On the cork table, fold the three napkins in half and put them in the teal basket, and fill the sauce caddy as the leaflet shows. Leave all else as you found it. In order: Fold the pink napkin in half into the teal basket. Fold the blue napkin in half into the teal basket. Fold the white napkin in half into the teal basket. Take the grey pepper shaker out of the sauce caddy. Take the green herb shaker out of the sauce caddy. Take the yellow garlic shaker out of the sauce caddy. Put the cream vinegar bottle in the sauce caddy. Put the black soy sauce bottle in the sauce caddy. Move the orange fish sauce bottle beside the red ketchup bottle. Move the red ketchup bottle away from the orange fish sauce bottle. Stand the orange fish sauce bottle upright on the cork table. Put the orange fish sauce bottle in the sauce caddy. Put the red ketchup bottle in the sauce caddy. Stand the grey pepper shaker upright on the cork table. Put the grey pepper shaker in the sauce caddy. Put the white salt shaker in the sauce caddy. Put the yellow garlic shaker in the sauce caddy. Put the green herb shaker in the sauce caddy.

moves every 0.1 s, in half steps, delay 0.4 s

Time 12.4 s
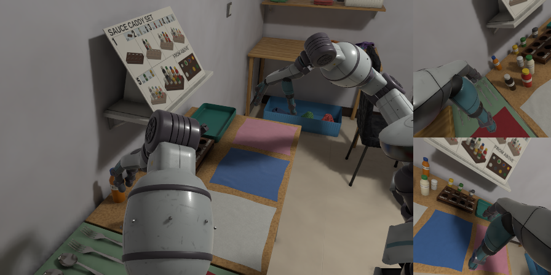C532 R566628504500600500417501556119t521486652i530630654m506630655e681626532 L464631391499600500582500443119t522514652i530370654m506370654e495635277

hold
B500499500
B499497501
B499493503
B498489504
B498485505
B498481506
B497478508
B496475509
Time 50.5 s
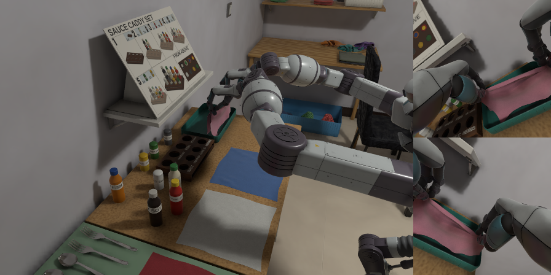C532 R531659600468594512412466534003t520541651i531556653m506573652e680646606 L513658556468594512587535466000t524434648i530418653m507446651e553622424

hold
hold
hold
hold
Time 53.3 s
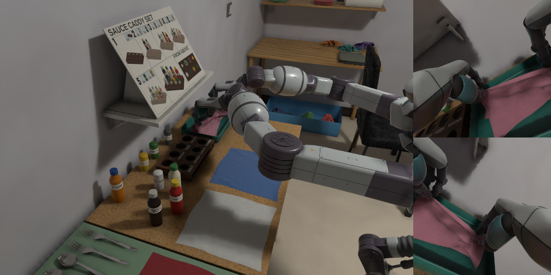C532 R515677607468594512412466534003t520541651i531556653m506573652e668654602 L495677563469594513588534465000t524434648i530418653m507446651e555633432

R476520508 L479520508
R478518510 L481518507e505504513
R482514508 L483514506
R487508505 L490510505
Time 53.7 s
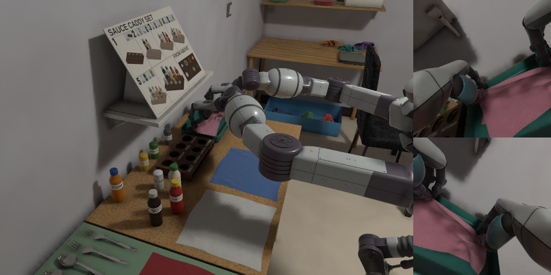C532 R510681609468594512412466534003t520541651i531556653m506573652e664655600 L490681565469594513588534465000t524434648i530418653m507446651e556636435

R493506502 L494506503
R496502502
hold
L500502500
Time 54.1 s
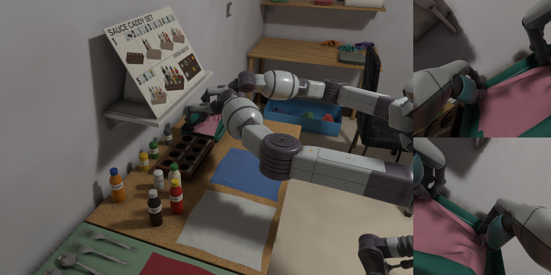C532 R507684610468594512412466534003t520541651i531556653m506573652e661656599 L487684566469594513588534465000t524434648i530418653m507446651e557637437

hold
hold
hold
Rt504517494i498490495m500501500 Lt500491495i499510498m500499500
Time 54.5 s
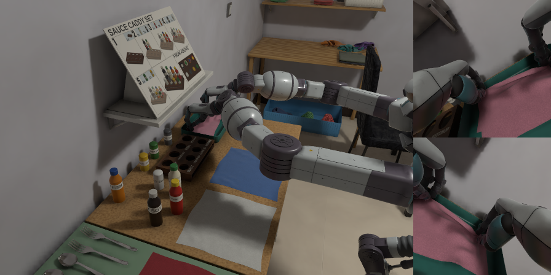C532 R506684610468594512413466534003t520541651i531556653m506573652e660656599 L487684566469594513588534466000t524434648i530418653m507446651e557637437

Rt503505498i499509502m500506501 Lt499508501i499505499m499492501
Rt502492501i500521503m500513502 Lt498528504i500499501m499479503
Rt502486502i500528502m500513503 Li500496501m499474504
Rt500484503i500523501m500509502 Lt497532504i500494502m500480503
Rt500491502i499515500 Lt499516502i500497501m500486501
Rt500497500
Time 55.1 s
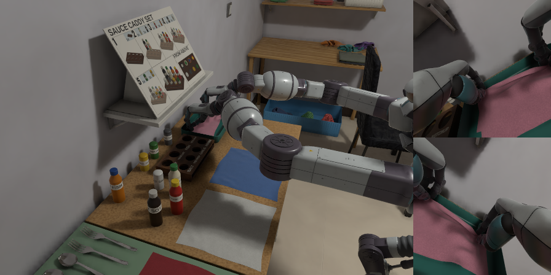C532 R506684610468594512413466534008t521543650i530564654m506579653e660656599 L487684566468594513587534466000t524441649i530420653m506439651e557638437

Ri500502500 Lm500493500
hold
Lm500497501
hold
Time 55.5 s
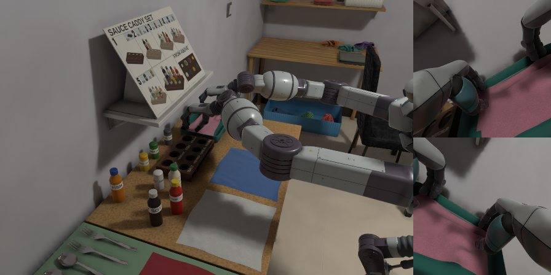C532 R506684610468594512413466534039t521527654i530587655m506588655e660656599 L487684566468594513587534466032t522468653i530414655m506417654e557637437

hold
Lt499502500
hold
hold
Lm499499501
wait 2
R500498500 L500498500
R500492500 L501492499t500501500m500499500
R500482500 L501482499
R501474499 L506470497m501501499
R504468498 L508462497499500501500t501499500
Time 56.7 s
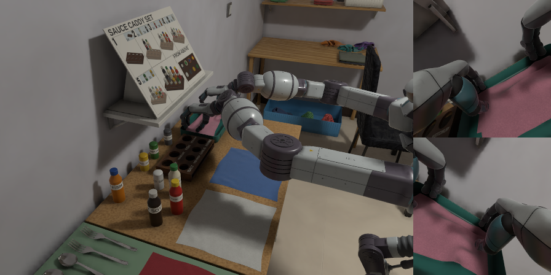C532 R506684610468594512413466534040t521528653i530588655m506588655e660656599 L487684566468594513587534466035t521470653i530414655m505414655e557637437

R507464498501500499500 L513460495
R513464495500500497500 L518464495499500499500e497476494
R518468492 L521470492e496474486
R526474489498500496500 L528472490498500496500
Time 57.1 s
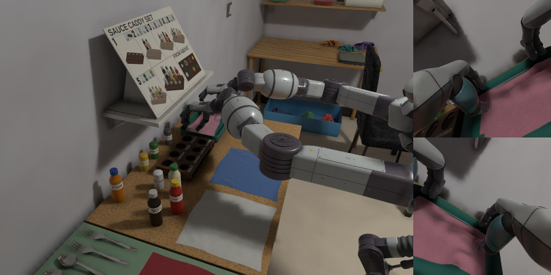C532 R506680610468594512413466534040t521528653i530588655m506588655e660655599 L488680566468594513588534466036t521471653i530414655m506414655e557635436

R531476490 L531474487
R532476486498500496500 L533476487498500496500
R533476487498500496500 L532476489498500496500
R533474487498500496500 L532476489497500494500
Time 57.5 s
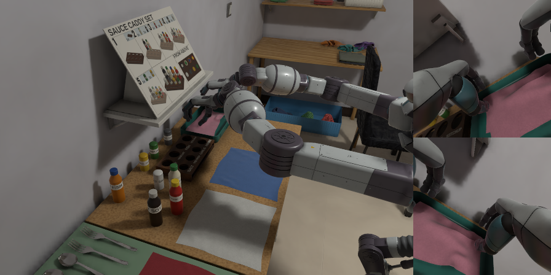C532 R509674609469594512412467534040t521528653i530588655m506588655e662652600 L492673564469594512588534465035t522470653i530414655m506414654e556630434

R532476489498500496500 L533476487497500494500
R532476489497500494500 L533476487497500494500e498478487
R531476487497500494500 L531478487
R531478487 L529478489498500496500
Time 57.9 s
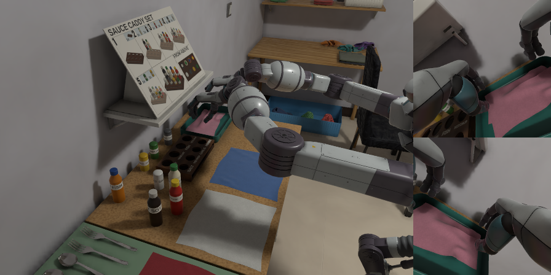C532 R517668606472595512411470535040t521528653i530588655m506588655e667649602 L499667561471595511589531465035t522470653i530414655m506414654e555628430

R525482490498500496500 L525482490498500496500
R518488495 L517486494
R510492495 L511492497
Re506490503 L504498498499500499500
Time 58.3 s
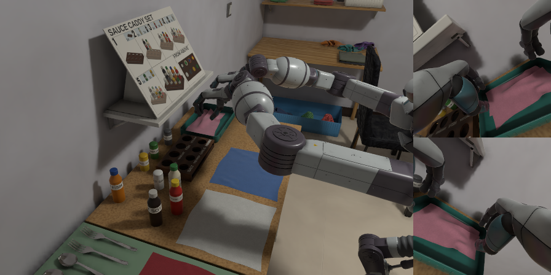C532 R524663603474596510411472535040t521528653i530588655m506588655e671647604 L506663559474596510589528465035t522470653i530414655m506414654e554624428

hold
hold
R500500500 L500500500
Lt500498500i500502500m500501500
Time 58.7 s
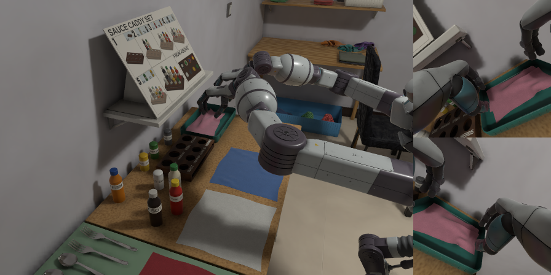C532 R526662602476596510410474535040t521528653i530588655m506588655e673646605 L509661558475596510590527465035t522470653i530414655m506414654e554623427

L499504501t500495500i500505500m500505500
L496508502t500492500i500509500m500508500
L490514502t500490500i500511500m500510500
R500500500 L486520504t500490500i500506500m500510500
L482526505t500496500i500505500m500505500e500512506
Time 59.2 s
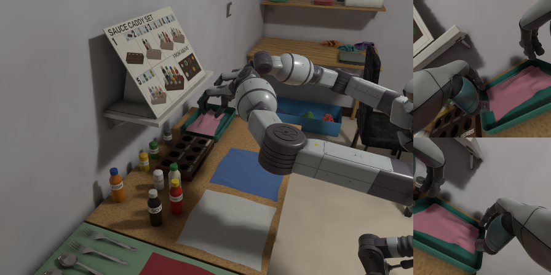C532 R526661602476597510410474535040t521528653i530588655m506588655e673645605 L509661558475597509590526464029t522467653i530417655m506417654e554623427

L481530507t500496500i500503500m500504500e502508507
L479530505501498499500t500495498i500506498m500501499
L481530507t500499500i500502500m500501500
L479534505t500498500i500502500m500501500
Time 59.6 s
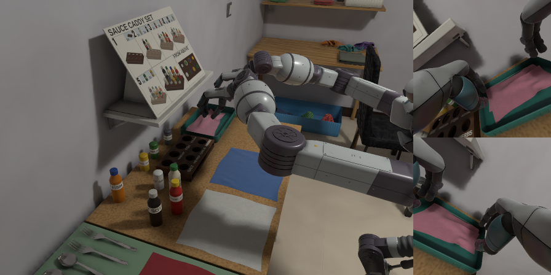C532 R526662602476597510410474535040t521528653i530588655m506588655e673645605 L505666559476597509590526464011t522457653i530426655m506427654e554625428

L479534505t500493498i500504499m500503499
L479532505t499500500i500499500m500501500
L480530504
L483532504
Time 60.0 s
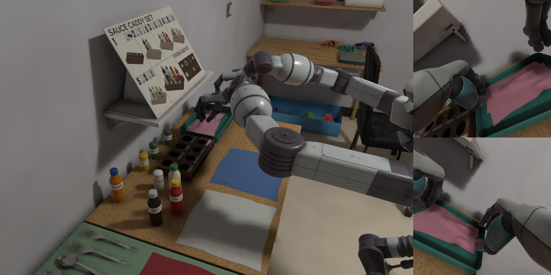C532 R526661602476597510410474535040t521528653i530588655m506588655e673645605 L502671560476597509590525465006t522455653i530429655m506428654e554629430

L485534505t500502501
L490534505e502512504
L493528505
L496518502
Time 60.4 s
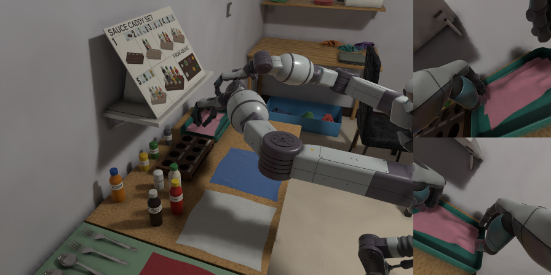C532 R526661602476597510410474535040t521528653i530588655m506588655e673645605 L497678561476597509590525465005t521455653i530429654m506429654e555633431

L499512501
L500506500
L500502500
hold
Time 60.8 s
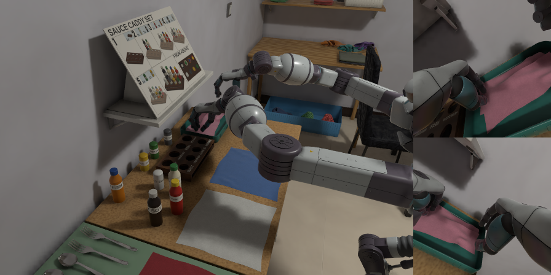C532 R526661602476597510410474535040t521528653i530588655m506588655e673645605 L496683562476597509590525465006t521455653i530429654m506429654e555635432

hold
hold
L500502500
hold
L500502500
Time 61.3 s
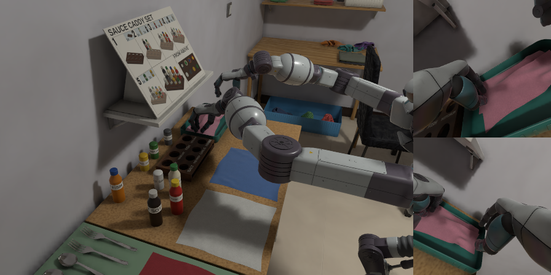C532 R526661602476597510410474535040t521528653i530588655m506588655e673645605 L496684561476597509590526465006t521455653i530429654m506429654e555636432

L500502500
hold
L500504500
hold
L500504500
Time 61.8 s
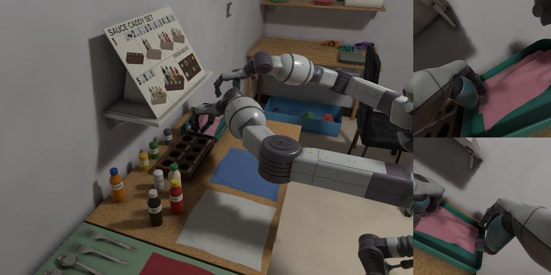C532 R526661602476597510410474535040t521528653i530588655m506588655e673645605 L496685561476597509590526465006t521455653i530429654m506429654e555636432

hold
L500504500
L496502502
L493504505
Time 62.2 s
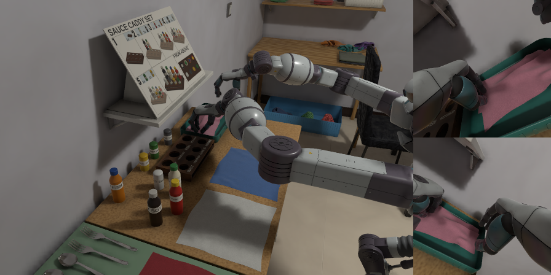C532 R526661602476597510410474535040t521528653i530588655m506588655e673645605 L496685561476597509590526465006t521455653i530429654m506429654e555636432

L490504505
L490504505t500501500
L489504503
L490502502
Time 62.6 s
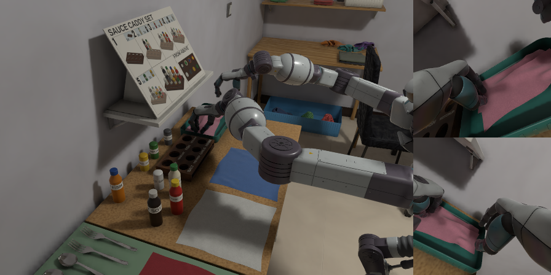C532 R526661602476597510410474535040t521528653i530588655m506588655e673645605 L495686562476597509590526465005t521455653i530429654m506429654e555637433

L490502502
L489504503t501501500
L489504503
L492504503
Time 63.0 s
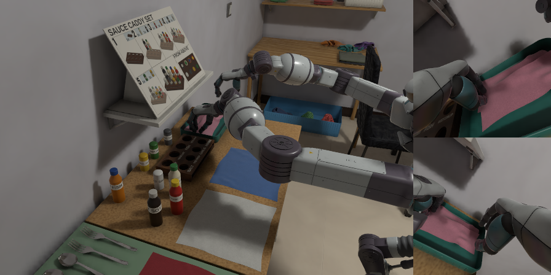C532 R526661602476597510410474535040t521528653i530588655m506588655e673645605 L494686563476597509590525465006t521455653i530429654m506429654e556637434

L494502503
hold
Lt500502500
Lt500502501
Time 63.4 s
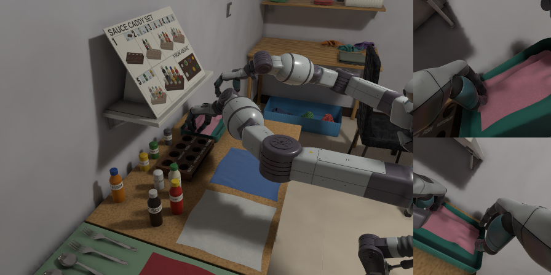C532 R526661602476597510410474535040t521528653i530588655m506588655e673645605 L492686563476597509590525465006t522455653i530429654m506429654e556637435

L500500500
L500498500
L500496500
L501490499
L503484497
L510484495t500499499
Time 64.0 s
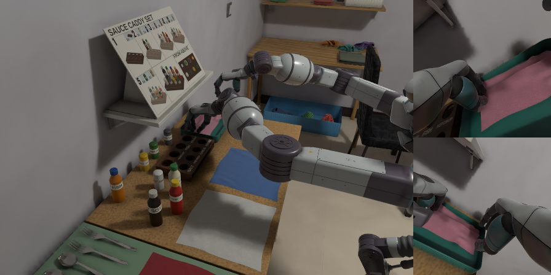C532 R526661602476597510410474535040t521528653i530588655m506588655e673645605 L491685563476597509590526465007t521456654i530429654m506429654e556637436

L517488491500502500500
L524494489
L523498486
L526500489500500500500
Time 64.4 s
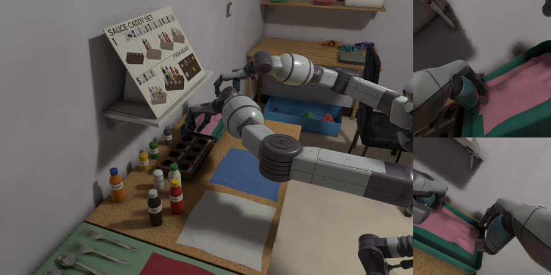C532 R526661602476597510410474535040t521528653i530588655m506588655e673645605 L493683563476597509590526465007t522456653i530429654m506429654e556636435

L526500489e495492482
L526502489
L524502489
L519510491
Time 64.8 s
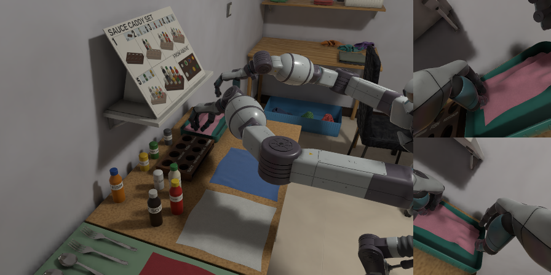C532 R526661602476597510410474535040t521528653i530588655m506588655e673645605 L498682560476596510590526465006t522456653i530429654m506429654e554636430

L513514495
L504514498
L503510500
hold
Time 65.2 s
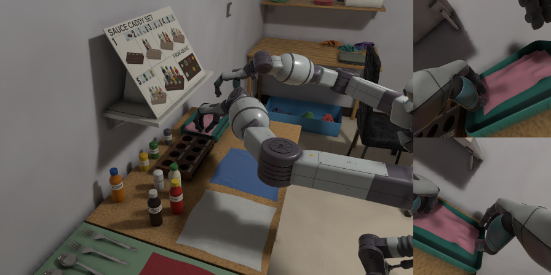C532 R526661602476597510410474535040t521528653i530588655m506588655e673645605 L502683558476596510590526465006t522456653i530429654m506429654e553636427

hold
hold
hold
L500502500
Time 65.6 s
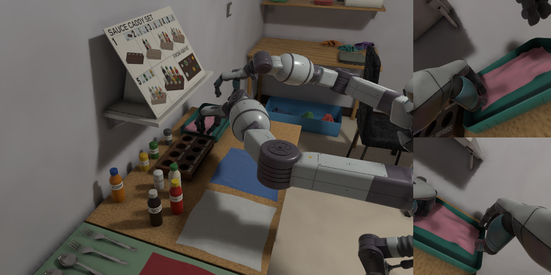C532 R526661602476597510410474535040t521528653i530588655m506588655e673645605 L503685558476597510590526465006t522456653i530429654m506429654e553637427

L500504500
L500504500
L500504500
L500504500
L500504500
Lt500500501
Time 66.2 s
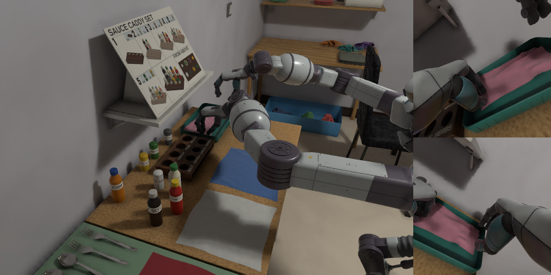C532 R526661602476597510410474535040t521528653i530588655m506588655e673645605 L503685558476597510590526465006t522456653i530429654m506429654e553637427

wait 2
L496504502
L493504502
L492504503t499501500
L489504503
L487504505
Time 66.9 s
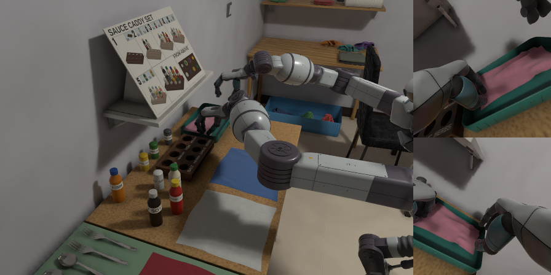C532 R526661602476597510410474535040t521528653i530588655m506588655e673645605 L503686558476597510590526465005t522455653i530429654m506429654e553637427

L489504503t500501500
L490504505
L490504505t500501500
L490504505
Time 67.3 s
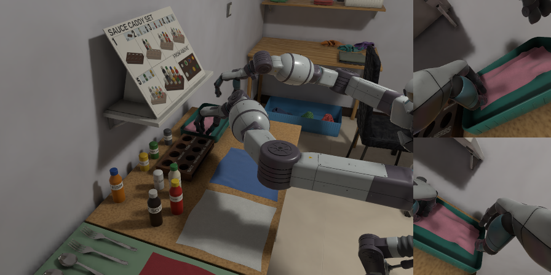C532 R526661602476597510410474535040t521528653i530588655m506588655e673645605 L501686558476597510590526464006t521455653i530429654m506429654e554638428

L490502505t500501500
L490504505
L490504505
L489502503
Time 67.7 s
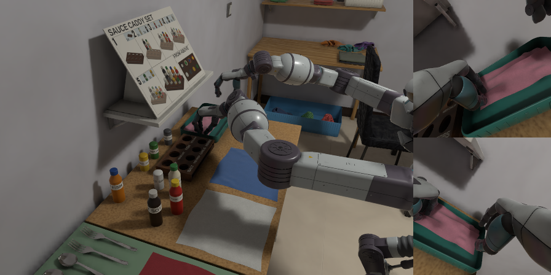C532 R526661602476597510410474535040t521528653i530588655m506588655e673645605 L499686559476597510590526465006t521455653i530429654m506429654e554638429

L489504503
L492504503t501500500
hold
Lt501500501
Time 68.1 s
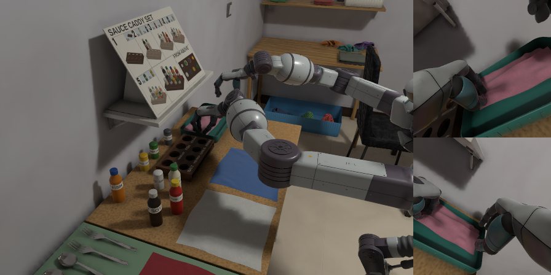C532 R526661602476597510410474535040t521528653i530588655m506588655e673645605 L497686560476597509590526464007t521456653i530429654m506429654e554638430

L497502500
hold
L500500500
L500500500
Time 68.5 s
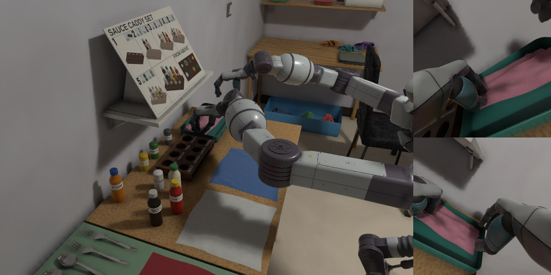C532 R526661602476597510410474535040t521528653i530588655m506588655e673645605 L497686560476597510590526464006t521455653i530429654m506429654e555638431

L497494500
L496486502
L497478503t500500499
L496478504500498500500
L489480506
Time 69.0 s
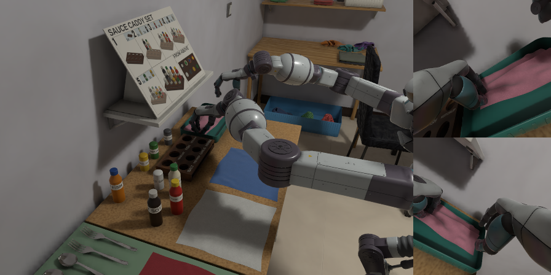C532 R526661602476597510410474535040t521528653i530588655m506588655e673645605 L496685561476597510590526465006t522456654i530429654m506429654e555638431

L482486511
L479490514
L479494514
L483494509
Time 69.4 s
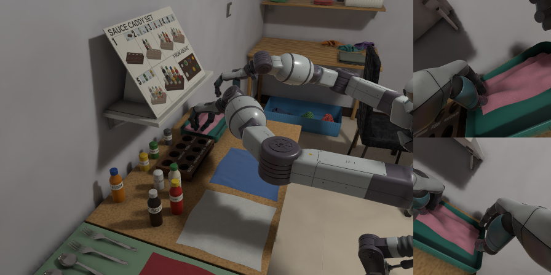C532 R526661602476597510410474535040t521528653i530588655m506588655e673645605 L495681561476597509590526465006t522455653i530429654m506429654e555636432

L490496508
L496498504
hold
L497500500
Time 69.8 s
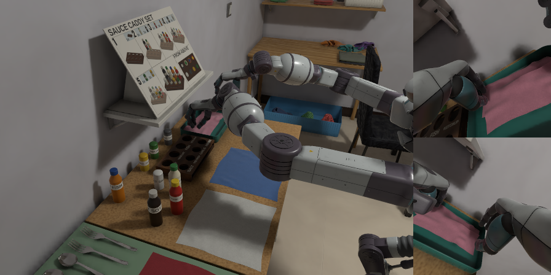C532 R526661602476597510410474535040t521528653i530588655m506588655e673645605 L491679564476597509590525465006t522455653i530429654m506429654e557636436

hold
hold
L504500498
L507502495e497494492
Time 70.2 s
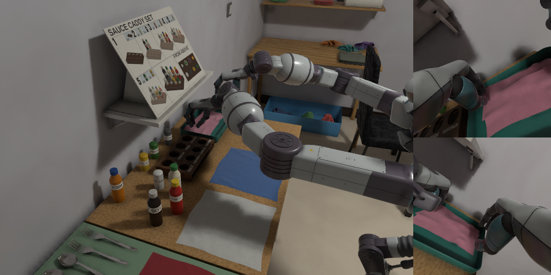C532 R526661602476597510410474535040t521528653i530588655m506588655e673645605 L490679564476597509590526465006t522455653i530429654m506429654e557636437

L512504492
L518504489
L525504487
L528504484
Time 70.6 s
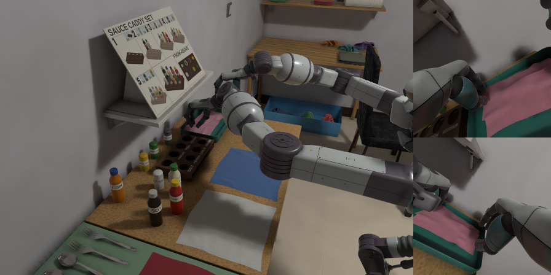C532 R526662602476597510410474535040t521528653i530588655m506588655e673645605 L491679564476597509590526465006t522455653i530429654m506429654e557636436

L527506482500502500500
L528506484
L526508483e492496482
L525508485
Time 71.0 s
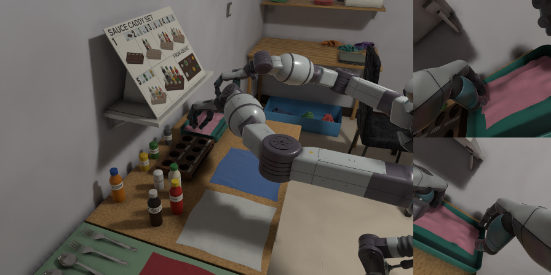C532 R526661602476597510410474535040t521528653i530588655m506588655e673645605 L496680561475596510590526465006t522455653i530429654m506429654e555636432

L519514491
L513518495
L506518497
L501512499
